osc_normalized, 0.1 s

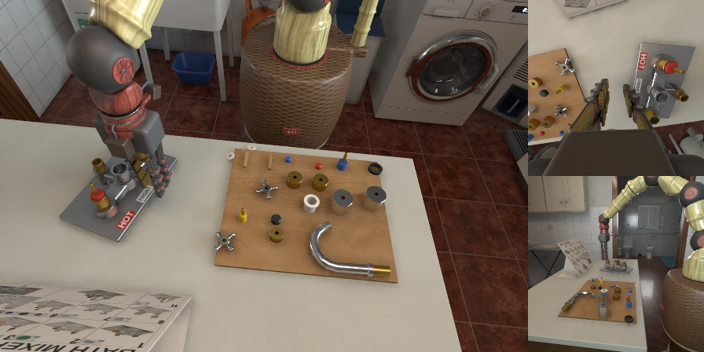R 581 -310 150, -2 1 -100, -19 -98 -1, 28. Camera 952 -96 686, -60 1 -80, -5 100 5

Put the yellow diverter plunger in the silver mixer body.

[-0.006, 0.167, -0.035, 0.000, 0.000, 0.000, 0.58]
